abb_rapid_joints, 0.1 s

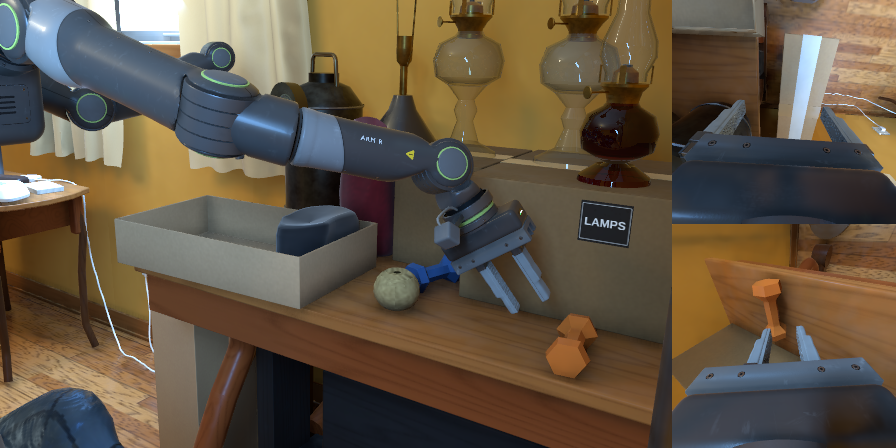R joints -1 73 45 61 -45 -45, 337 -896 78, 24 -53 -81, -9 82 -56, 35. L joints 63 -22 55 -4 -115 30, 594 -81 164, 0 0 -100, 0 100 0, 110. Torso joints 599. Camera -484 -1159 396, 79 55 -26, 57 -82 1
T_ROB_R: MoveAbsJ [-0.9,73.2,44.6,61.0,-45.0,-44.7], vmax, fine, tool0;
T_ROB_R: g_MoveTo 35.1;
T_ROB_L: MoveAbsJ [63.1,-21.8,54.8,-3.6,-114.7,30.3], vmax, fine, tool0;
T_ROB_L: g_MoveTo 110.0;
Set_torso [599.2];

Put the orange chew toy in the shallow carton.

T_ROB_R: MoveAbsJ [-4.0,75.0,46.9,59.3,-43.5,-42.6], vmax, fine, tool0;
T_ROB_R: g_MoveTo 54.0;
T_ROB_L: MoveAbsJ [63.2,-21.8,54.7,-3.5,-114.6,30.3], vmax, fine, tool0;
